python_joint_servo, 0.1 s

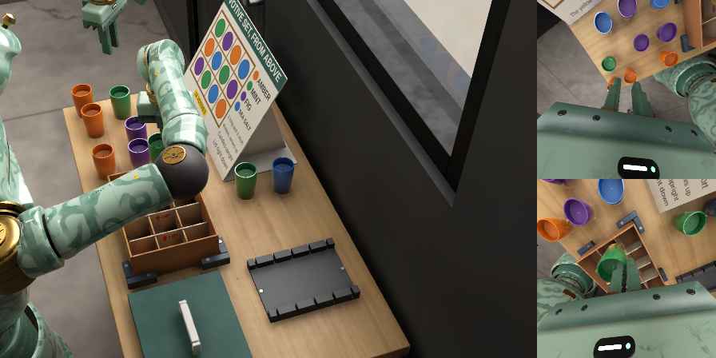R joints 119 9 -91 88 -115 112 -20, 513 19 174, 1 0 -100, 89 -45 1, 4. L joints 139 57 -100 108 156 -126 48, 488 285 260, 0 0 -100, -75 -67 0, 20. Torso joints 168. Base. Camera 132 -1102 1258, 34 61 -71, 88 -47 2
right.servo_j([2.080, 0.151, -1.582, 1.542, -2.006, 1.948, -0.344])
right.gripper.move(0.004)
left.servo_j([2.434, 0.994, -1.746, 1.887, 2.731, -2.197, 0.835])
left.gripper.move(0.020)
torso.move(0.168)
base.move(0.000, 0.000, 0.000)

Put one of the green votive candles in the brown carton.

right.servo_j([2.066, 0.125, -1.587, 1.546, -2.004, 1.935, -0.363])
right.gripper.move(0.000)
